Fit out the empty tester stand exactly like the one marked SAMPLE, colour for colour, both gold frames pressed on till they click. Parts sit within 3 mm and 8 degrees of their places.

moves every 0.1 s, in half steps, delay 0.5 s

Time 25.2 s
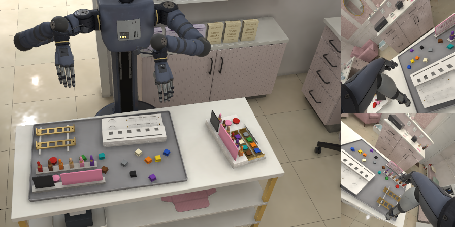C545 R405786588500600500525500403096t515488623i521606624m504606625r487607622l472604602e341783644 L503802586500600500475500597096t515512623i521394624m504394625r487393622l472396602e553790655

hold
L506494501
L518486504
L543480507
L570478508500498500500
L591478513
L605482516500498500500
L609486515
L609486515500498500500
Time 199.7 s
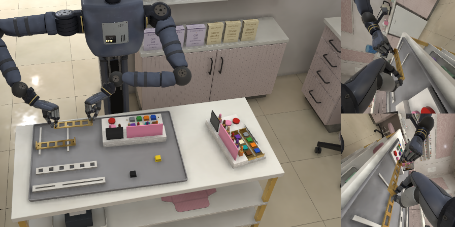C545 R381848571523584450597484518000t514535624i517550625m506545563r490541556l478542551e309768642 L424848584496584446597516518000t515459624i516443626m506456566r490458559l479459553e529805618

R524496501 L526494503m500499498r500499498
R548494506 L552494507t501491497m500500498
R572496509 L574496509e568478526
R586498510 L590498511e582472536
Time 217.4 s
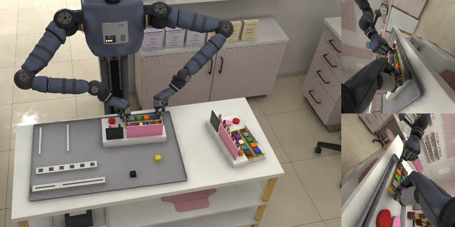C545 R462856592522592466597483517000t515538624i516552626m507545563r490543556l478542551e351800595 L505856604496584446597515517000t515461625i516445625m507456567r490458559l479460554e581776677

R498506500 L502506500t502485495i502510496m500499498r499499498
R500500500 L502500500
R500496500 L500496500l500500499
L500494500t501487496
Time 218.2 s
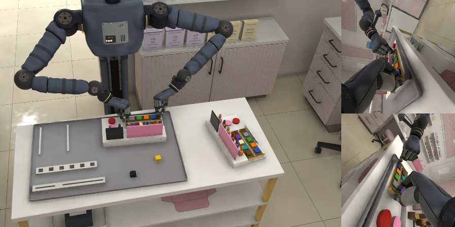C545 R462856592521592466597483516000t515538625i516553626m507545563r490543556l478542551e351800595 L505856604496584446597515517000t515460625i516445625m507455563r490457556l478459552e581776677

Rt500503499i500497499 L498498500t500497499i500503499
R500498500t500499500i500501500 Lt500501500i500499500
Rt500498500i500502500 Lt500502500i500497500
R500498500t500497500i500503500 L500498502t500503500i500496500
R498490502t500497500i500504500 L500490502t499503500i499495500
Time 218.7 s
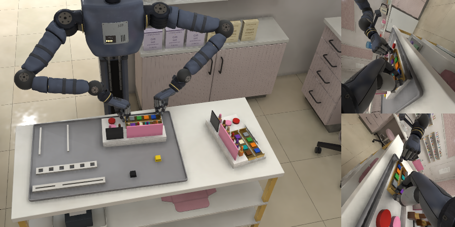C545 R462856592521592467597484516000t515538625i516553626m507545563r490543556l478542551e351800595 L505856604496584446597515517000t515460625i517445626m507455563r489457556l478459551e581776677

R498480502t500490500i499513500m500501503r500498503l500498504 L502480502t500512499i499489500m500502503r500502503l501501504
R493464503t500484500i499518500m500499504r500499503l500499503 L505464503t500517499i499484500m500501503r500501503l500501503
R489452504t500488499m500499508r500498507l501498506 L509452508i499488500m499501507r500502506l501502506
R483446503m500500505r500500504l500499503 L512446509m499500506r500500504l500500503
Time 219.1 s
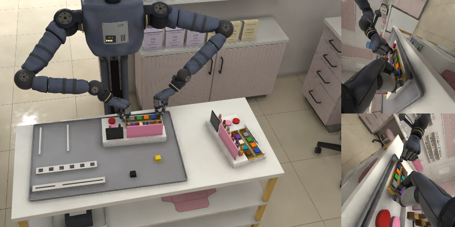C545 R463855592521592466597484516000t515535625i516555626m507545563r490543556l478542551e351800595 L505855604496584446597515517000t516463625i516442625m507455563r489457556l478459551e581776677

R481444504m500500506r500500504l500500503 L516444512m500500506r500500504l500500503
R481442504r500500502l500500502 L516442512m500500502r500500502l500500502e499480553
R477432503r500500502l501499502 L518432512m500500502r500500502e497510583
R470416506l501500501 L523416519m500500502l501500501
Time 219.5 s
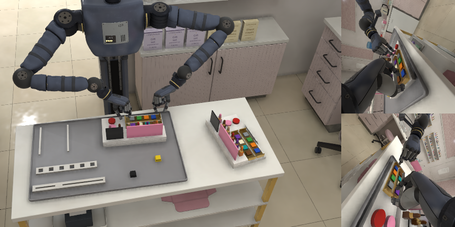C545 R461848592521592466597484516022t515521625i516572626m507544568r490541560l478540555e349796594 L506848605496584446597515517022t515478624i515427626m507456567r490459560l478460555e582770679

R470414508r500499501l500500501 L524414521r500500501l501500501
R472426506r500499501l500500501e474440505 L523426519r500501501e483514570
R479456504e482460507 L518456512
R488488500r500500501 L511488504r500501501
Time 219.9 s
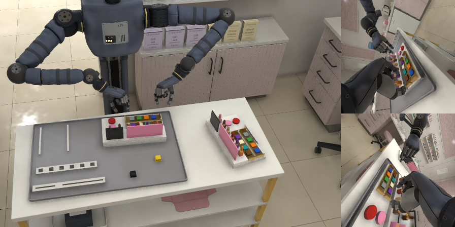C545 R457835593521592466597484516024t515519624i515574626m507544574r490541564l478539558e344787594 L509835607497584446597515517026t515481624i515426626m506457572r490459564l478461558e582765691

R496504499 L504504499
L502504498
R500502500
hold
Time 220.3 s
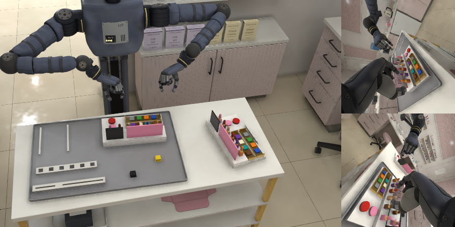C545 R451820594521592466597484516024t515519624i515574626m507544574r490540566l479539559e338776595 L514820612496584446597515517026t515481624i515425626m506457574r490459565l479461559e579769706

hold
hold
hold
R498502500
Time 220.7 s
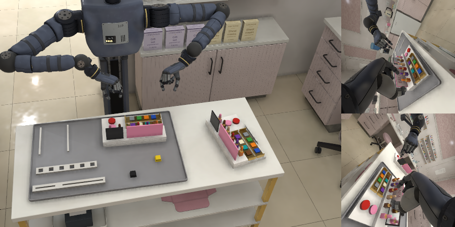C545 R450820594521592467597484516024t515519624i515574626m507544574r490540566l479539560e338776596 L515821612496584446597515517026t515481624i515425626m506457574r490460566l479461559e579769707

hold
hold
hold
hold
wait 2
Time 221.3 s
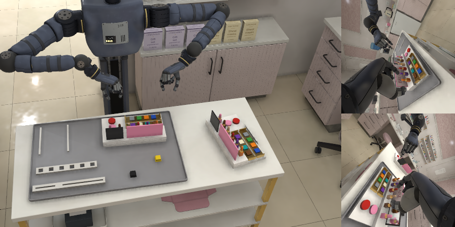C545 R450821594521592467597484516024t515519624i515574626m507544574r490540566l479539560e337776596 L515821612496584446597515517026t515481624i515425626m506457574r490460566l479461559e579769707

hold
hold
hold
hold
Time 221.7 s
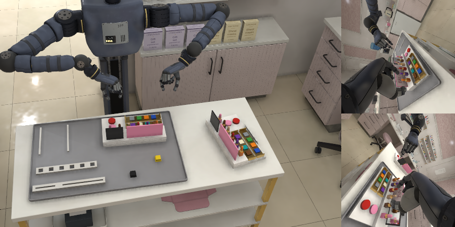C545 R450821594521592467597484516024t515519624i515574626m507544574r490540566l479539560e337776596 L515821612496584446597515517026t515481624i515425626m506457574r490460566l479461559e579769707

hold
hold
hold
hold
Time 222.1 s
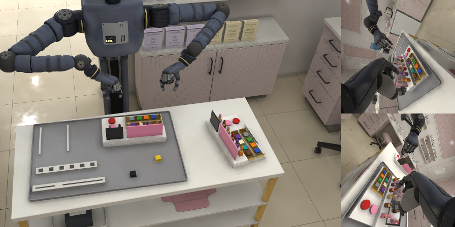C545 R450821594521592467597484516024t515519624i515574626m507544574r490540566l479539560e337776596 L515821612496584446597515517026t515481624i515425626m506457574r490460566l479461559e579769707

done
